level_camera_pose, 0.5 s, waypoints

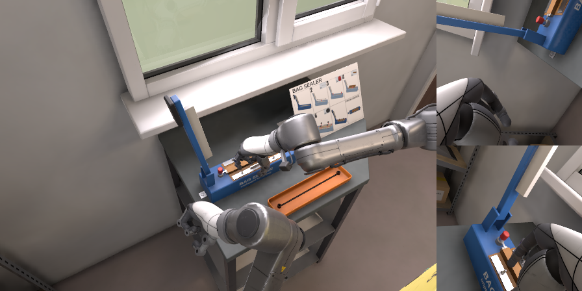R 62 692 532, -5 100 3, -90 -5 43, 30, tips 14 20 134, 17 86 136, 7 47 80, -11 43 71. L -97 634 290, -54 82 -21, 45 7 -89, 9, tips 17 -33 122, 19 -69 123, 6 -47 80, -11 -44 71. Base. Camera 1506, -4 73 68, 100 5 0
R515673383495600503410495543030t500500500i500500500m500500500r500500500 L476658322446582479545507411009t500500500i500500500m500500500r500500500 B500500500

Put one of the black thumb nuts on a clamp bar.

R515678365499600500400499496021t501504500i499490500r500500501 L476658322446582479545507411008i500501500r500500499
